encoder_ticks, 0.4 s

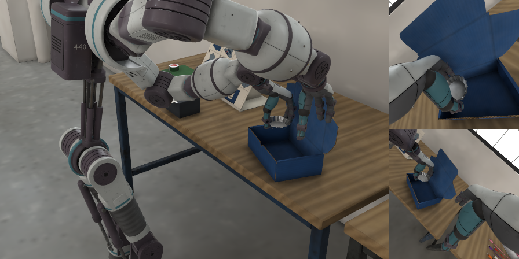R joints 51 120 -65 126 107 -25 -15, 382 -558 1107, 0 0 -100, 96 29 0, 119, tips 21 -14 151, 30 130 153, 6 131 155. L joints 45 -2 -62 102 -2 -102 59, 545 -254 949, 1 0 -100, -100 6 -1, 80, tips 21 -9 153, 30 -109 155, 6 -108 154. Torso joints 557. Base. Camera -579 -1381 1741, 49 73 -47, 82 -57 -2
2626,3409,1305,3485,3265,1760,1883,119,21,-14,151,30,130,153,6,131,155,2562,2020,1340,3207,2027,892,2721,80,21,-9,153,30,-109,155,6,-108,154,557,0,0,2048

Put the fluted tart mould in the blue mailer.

2628,3410,1304,3486,3266,1761,1881,119,21,-14,151,30,130,153,6,131,154,2681,1973,1191,3104,2136,926,2884,65,22,-22,153,30,-102,155,6,-103,154,557,0,0,2048
